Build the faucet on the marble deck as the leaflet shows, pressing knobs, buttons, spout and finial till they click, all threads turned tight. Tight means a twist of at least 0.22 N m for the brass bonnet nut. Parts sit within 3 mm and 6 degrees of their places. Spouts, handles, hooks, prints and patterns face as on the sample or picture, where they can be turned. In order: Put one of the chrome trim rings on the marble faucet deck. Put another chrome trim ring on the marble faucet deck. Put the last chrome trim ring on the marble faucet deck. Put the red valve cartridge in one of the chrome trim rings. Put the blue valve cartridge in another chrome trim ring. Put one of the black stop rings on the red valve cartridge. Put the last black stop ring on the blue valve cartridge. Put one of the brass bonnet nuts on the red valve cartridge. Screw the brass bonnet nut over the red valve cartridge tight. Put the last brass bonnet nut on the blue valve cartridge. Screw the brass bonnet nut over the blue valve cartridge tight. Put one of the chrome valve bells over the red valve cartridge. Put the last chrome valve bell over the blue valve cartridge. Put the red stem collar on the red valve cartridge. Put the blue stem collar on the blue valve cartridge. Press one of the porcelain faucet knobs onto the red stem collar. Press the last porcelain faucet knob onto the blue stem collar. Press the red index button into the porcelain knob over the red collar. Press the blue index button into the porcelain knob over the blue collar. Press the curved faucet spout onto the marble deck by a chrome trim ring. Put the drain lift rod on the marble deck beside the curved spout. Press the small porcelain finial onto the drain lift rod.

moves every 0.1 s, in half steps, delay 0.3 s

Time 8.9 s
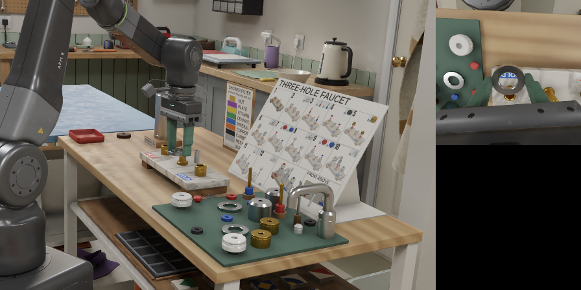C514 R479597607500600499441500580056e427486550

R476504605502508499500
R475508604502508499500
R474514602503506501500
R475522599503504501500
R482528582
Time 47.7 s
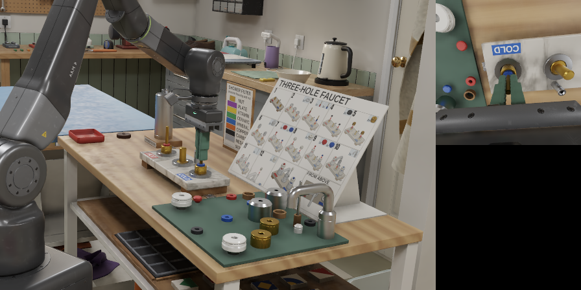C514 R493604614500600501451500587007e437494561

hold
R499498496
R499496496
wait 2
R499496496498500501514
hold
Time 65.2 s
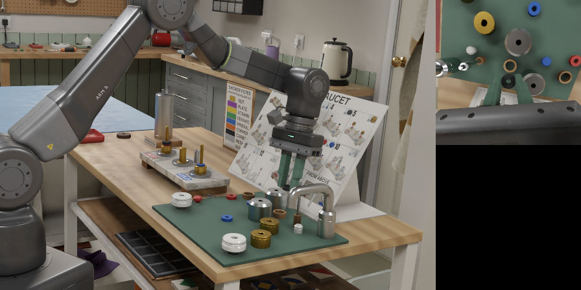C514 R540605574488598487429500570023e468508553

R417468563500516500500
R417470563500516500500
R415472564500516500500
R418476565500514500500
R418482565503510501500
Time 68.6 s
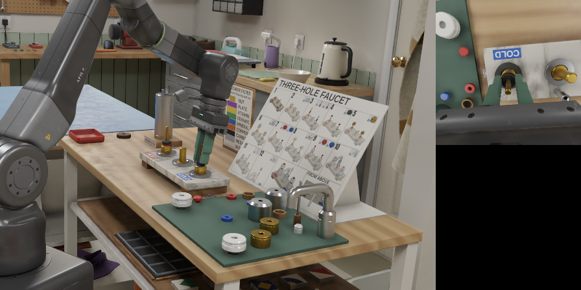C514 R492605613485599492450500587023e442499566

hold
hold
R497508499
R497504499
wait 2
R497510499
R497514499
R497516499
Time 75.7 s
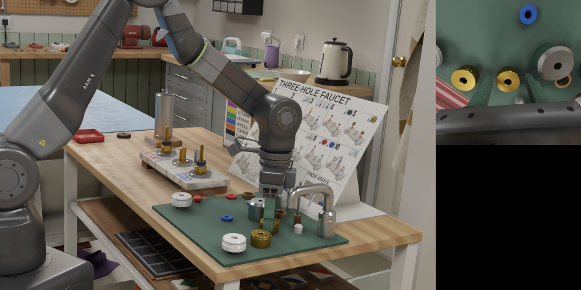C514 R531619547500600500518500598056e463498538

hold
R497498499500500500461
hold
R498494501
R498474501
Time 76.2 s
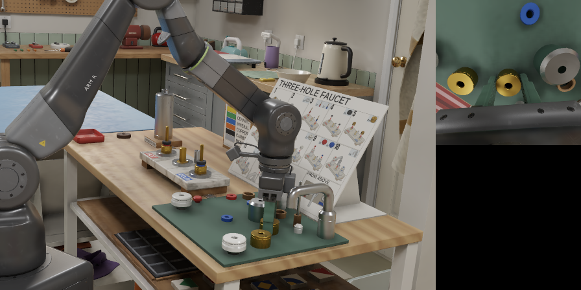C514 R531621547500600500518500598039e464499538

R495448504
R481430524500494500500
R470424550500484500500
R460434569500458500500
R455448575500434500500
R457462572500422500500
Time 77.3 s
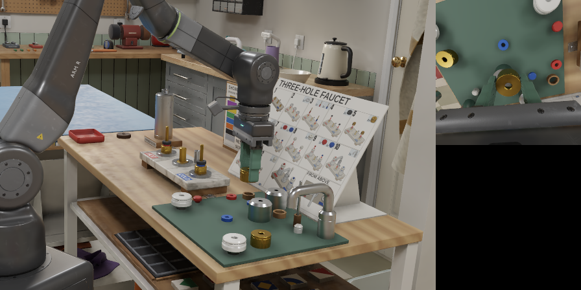C514 R519599568500600499458501591039e446490541

R464482556502416499500
R465482556500416500500
R465484556500416500500
R465486556501416502500
R465486554501418502500
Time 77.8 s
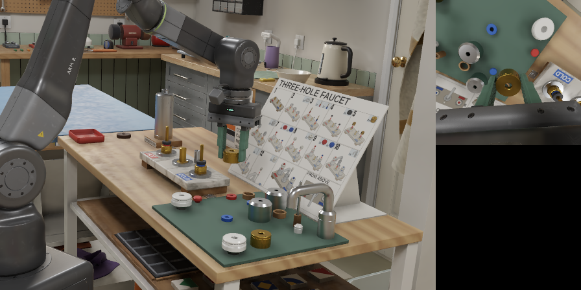C514 R510593584500600500406500534039e440489545

R465486556500418500500
R465486556500416500500
R465488556500416500500
R465488556502418499500
R464488556500418500500
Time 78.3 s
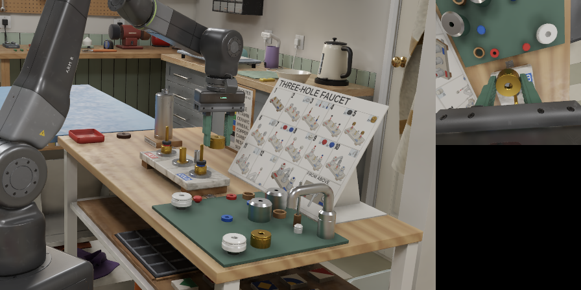C514 R501590600500600499410500457039e436489550

R464488558501416502500
R464492558501416502500
R462492559502416499500
R461490562502416499500
R461492566500418500500
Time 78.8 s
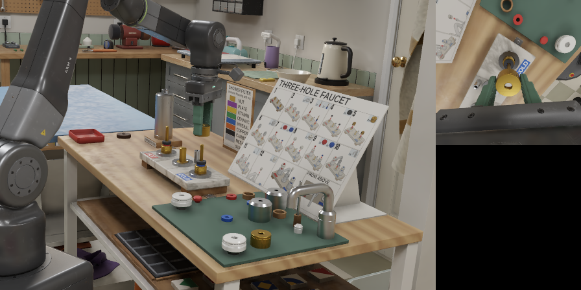C514 R492587616500600499467499406039e432490557

R458494569500418500500
R454496577501418502500
R450498583501422502500
R448506588500442500500
R448512584502466499500
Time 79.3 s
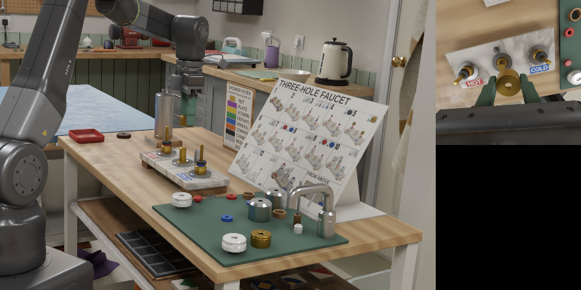C514 R481585634500600499544499410039e429494565

R461520562503486501500
R477524536
R490516514
R499506503500500500500
R501498497
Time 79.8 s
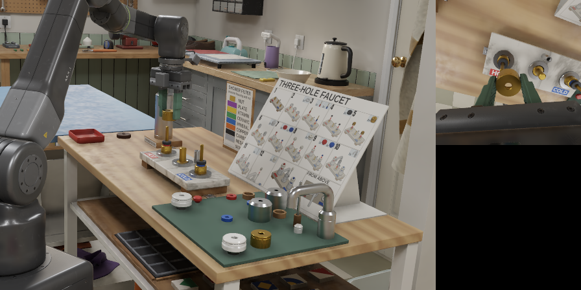C514 R468588656500600499579500439039e426502579

hold
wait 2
R500498496
R502498495
hold
hold
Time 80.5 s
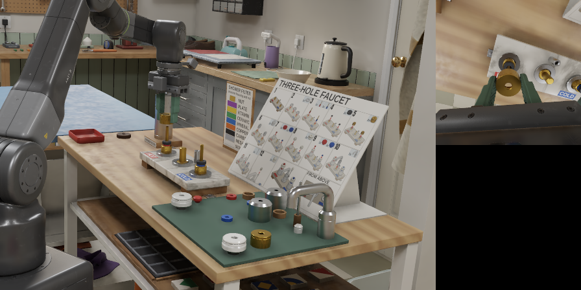C514 R467591658500600500579500439039e426503581

hold
R499502498
R500506500
R500514500
R499518498
R500526496
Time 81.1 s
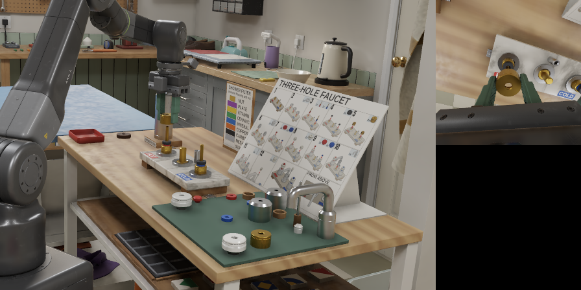C514 R468591658500600500579500439039e426503581

R501530497
R499536498
R499538498
R499534498
R499526498
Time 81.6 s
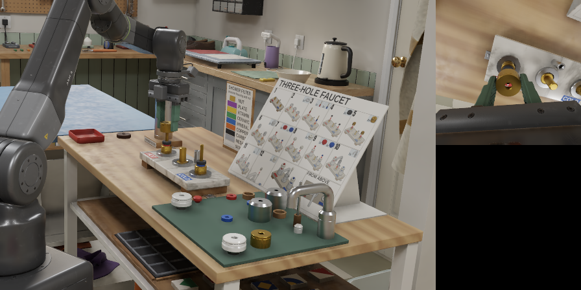C514 R468597658500600500579500439039e427505583

R499520496
R499516498
hold
R499502498
hold
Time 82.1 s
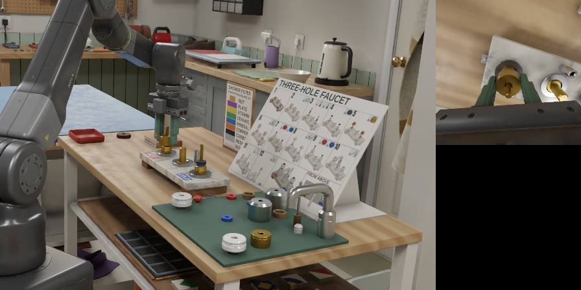C514 R468606658500600500579500439039e427507585

hold
R501500497500534500500
R501500497500568500500
R501500497502592499500
R501500497499606498500
R500500496500612500500
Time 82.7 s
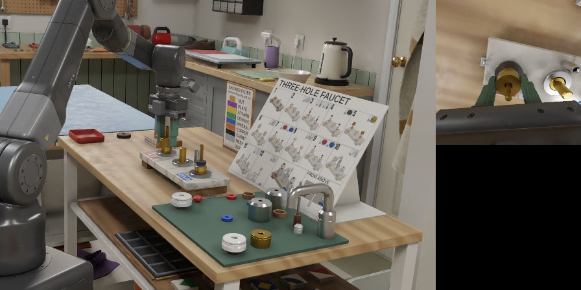C514 R468607658500600500568500426039e427508586

R500500496500614500500
R500500496500614500500
R500500496500614500500
R500500496500612500500
R500500496500612500500
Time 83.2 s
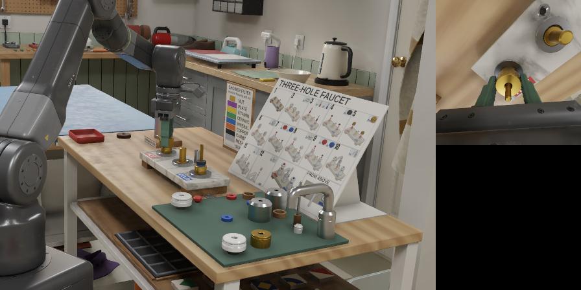C514 R468607658500600500474500403039e427507585

R499500496500614500500
R499500496500614500500
R499500496500612500500
R500500496500612500500
R500500496500614500500
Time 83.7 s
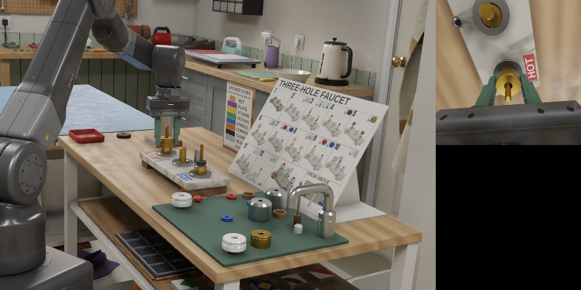C514 R468607658500600500403500476039e427507585

R499500496500614500500
R499500496500612500500
R499500496500612500500
R499500496500614500500
R499500496500614500500
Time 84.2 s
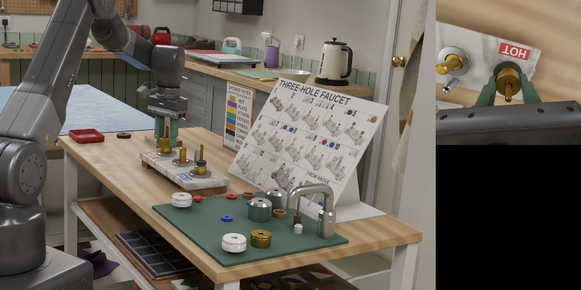C514 R468607658500600500431500573039e427507585

R499500498500612500500
R499500498500612500500
R499500498500612500500
R501500497500614500500
R501500497500614500500
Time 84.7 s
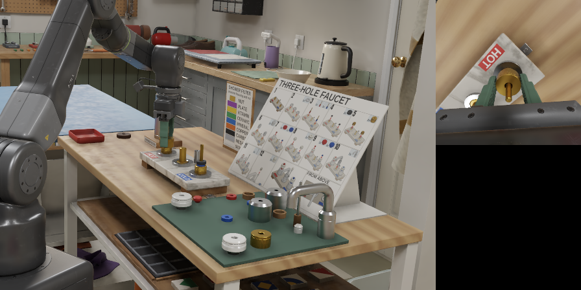C514 R468607658500600500530500595039e427507585

R501500497500610500500
R499500498500598500500
R499500498500580500500
R499500498500548500500
hold
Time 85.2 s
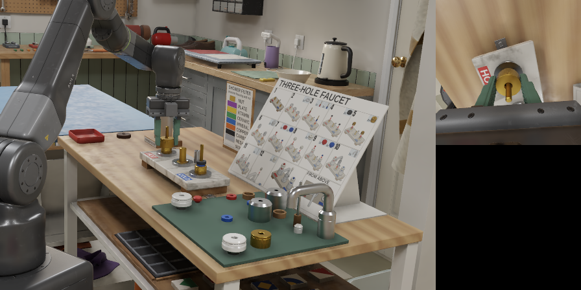C514 R468607658500600500597500522039e427508586

hold
hold
R499500498500500500513
hold
hold
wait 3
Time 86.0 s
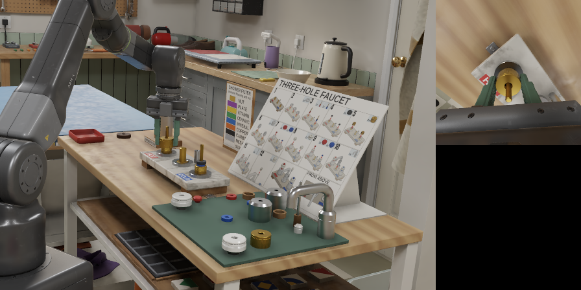C514 R468607658500600500600500493039e427508586

R500498496500480500500
R500498496500448500500
R501498497500418500500
R499498498500396500500
R499498498500384500500
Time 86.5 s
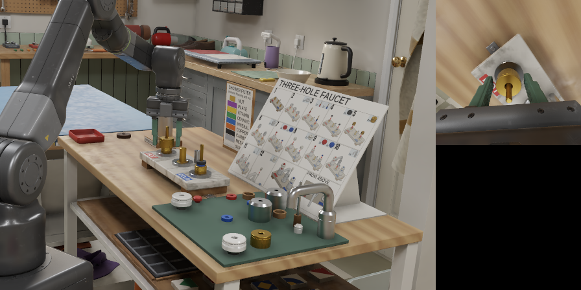C514 R468608658500600500600500499052e427508586

R499498498501382502500
R499498498501382502500
R501498497500380500500
R499498498500380500500
R499498498500382500500
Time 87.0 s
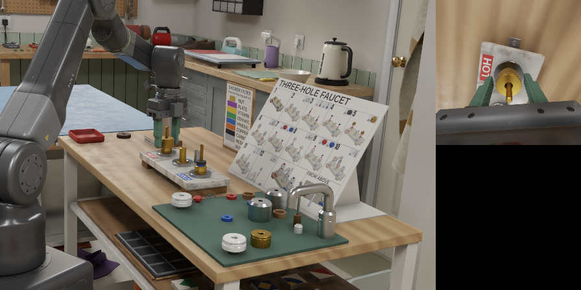C514 R468608658500600500559500581052e427508586

R499498498500382500500
R499498498500382500500
R499500498500382500500
R501500497500380500500
R501498497500380500500
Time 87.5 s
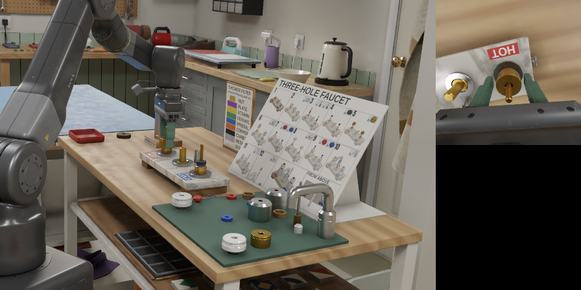C514 R468607658500600500453500588052e427507585

R499498498500382500500
R499498498500382500500
R499498498500382500500
R499498498500382500500
R499498498500380500500
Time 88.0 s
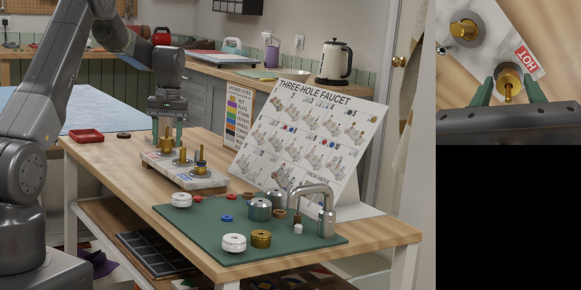C514 R468607658500600500400500496052e427507585

R499498498500380500500
R501498497500382500500
R501498497500382500500
R499500498500382500500
R499500498500388500500
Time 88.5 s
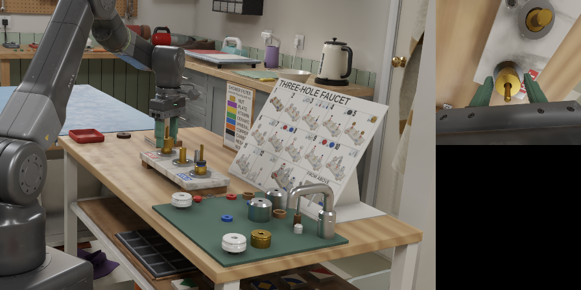C514 R468607658500600500460500408052e427508585

R499498498500402500500
R499498498500432500460
R499498498500470500460
R501498497500494500460
R501498497500500500460
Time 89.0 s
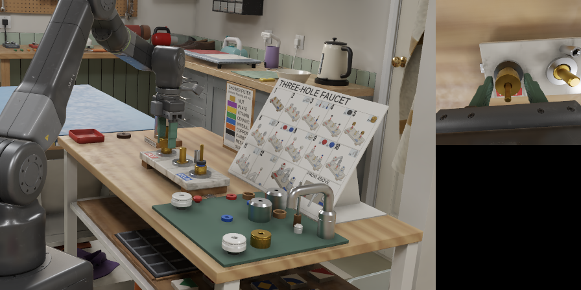C514 R468608658500600499559499419052e427508586

R501498497500500500490
R501498497500500500490
R501498497502500499490
hold
hold
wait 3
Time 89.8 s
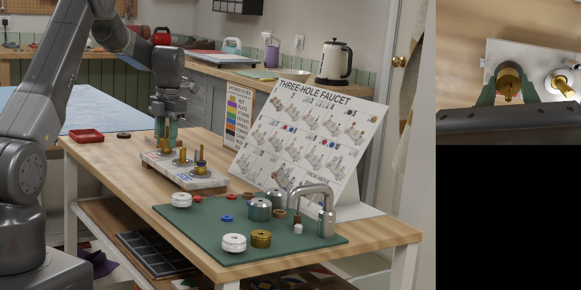C514 R468608658500600500570500429039e427508586

R501498497500536500500
R501498497500574500500
R501498497500598500500
R501498497500612500500
R501500497500618500500
R501500497500620500500
R501500497500620500500
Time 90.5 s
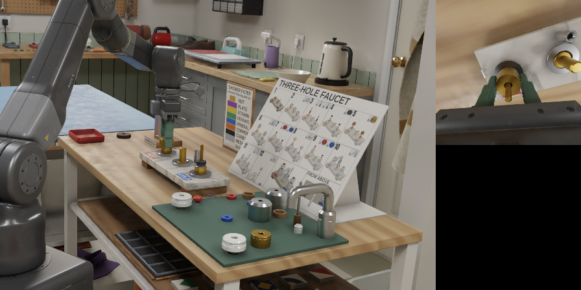C514 R468608658500600500521500402039e427508586

R500500496499620498500
R500500496499620498500
R500500496500620500500
R500500496499620498500
R500500496499622498500
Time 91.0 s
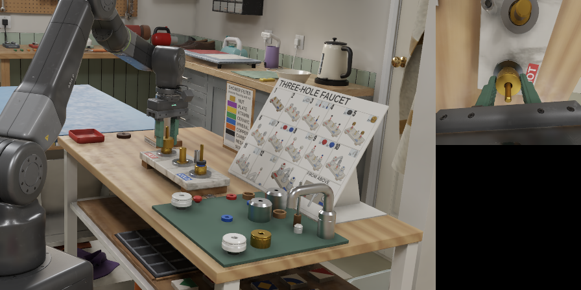C514 R468608658500600500421500438039e427508586

R500500496499622498500
R500500496499620498500
R500500496499620498500
R500500496499620498500
R499498496499620498500
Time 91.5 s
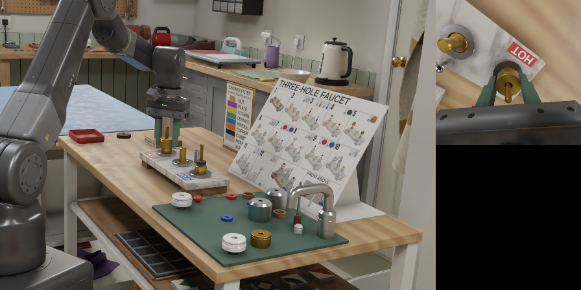C514 R468608658500600500410500544038e427508586

R499498496500620500500
R499500496500620500500
R499500496498620501500
R499500496498618501500
R499498496500618500500
